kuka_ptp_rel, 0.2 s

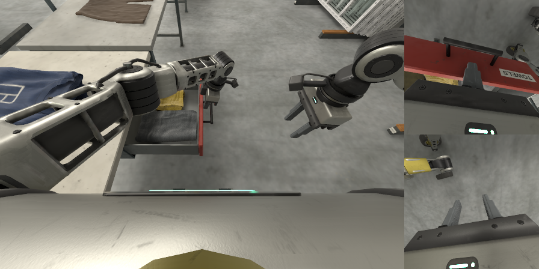R joints 75 78 -81 133 87 -84 -35, 313 -268 892, 0 9 -100, 100 -1 0, 50. L joints 69 -13 -90 36 65 -86 -39, 509 -18 747, 0 23 -97, -100 1 0, 0. Torso joints 376. Base. Head 0 62. Camera 105 -1 1230, 47 0 -88, 0 -100 0

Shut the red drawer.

R: PTP_REL {A1 0.01, A2 -0.06, A3 0.01, A4 0.01, A5 -0.01, A6 -0.04, A7 0.07}
L: PTP_REL {A1 -0.01, A2 2.39, A3 -0.19, A4 3.02, A5 -0.43, A6 -0.98, A7 0.59}
